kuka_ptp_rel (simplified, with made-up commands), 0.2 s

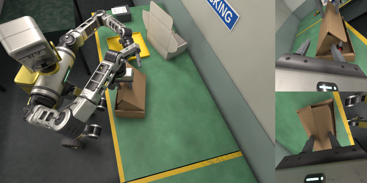R joints 124 18 -94 89 115 -94 -22, 425 -31 178, 15 1 -99, -99 -5 -15, 48. L joints 84 68 -72 117 -56 39 -75, 450 112 155, 34 -87 -36, -77 -4 -64, 70. Torso joints 221. Base. Camera 537 -459 881, -6 50 -86, 99 12 1

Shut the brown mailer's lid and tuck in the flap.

R: PTP_REL {A1 -0.76, A2 -0.21, A3 -0.23, A4 -0.64, A5 -0.01, A6 -0.05, A7 -0.51}
R: GRIP(47.1)
L: PTP_REL {A1 -2.74, A2 3.93, A3 2.48, A4 -1.18, A5 5.36, A6 2.90, A7 -6.75}
